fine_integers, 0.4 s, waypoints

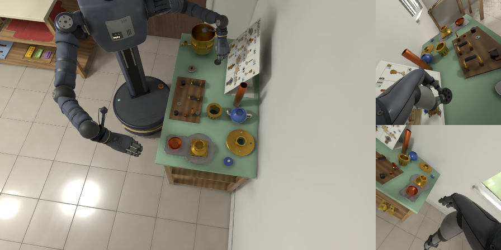R 666 -157 283, 0 0 -100, 51 86 0, 96, tips 15 -12 123, 21 106 124, 4 106 125, -13 107 122, -28 104 102. L 268 514 142, -1 1 -100, -97 24 1, 0, tips 15 -35 124, 16 -56 125, 7 -44 64, -9 -41 57, -21 -41 52. Base. Camera 1086 -44 1313, -37 16 -92, 38 93 1
66642,-15700,28274,-8352,-30261,11,9600,1494,-1203,12306,2111,10565,12424,394,10633,12532,-1255,10668,12163,-2816,10436,10223,26760,51350,14191,-19344,24751,150,12,1483,-3502,12366,1602,-5628,12538,651,-4399,6400,-940,-4091,5726,-2142,-4052,5199,0,0,0

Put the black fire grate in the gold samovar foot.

66634,-15755,28193,-8350,-30254,0,9600,1492,-1200,12307,2112,10562,12425,393,10631,12533,-1256,10666,12164,-2816,10434,10224,35950,44930,15981,-21255,23121,-34,0,1732,-4839,11896,1813,-4406,12016,650,-4501,6229,-1002,-4345,5565,-2066,-3959,5281,-1,2,-10
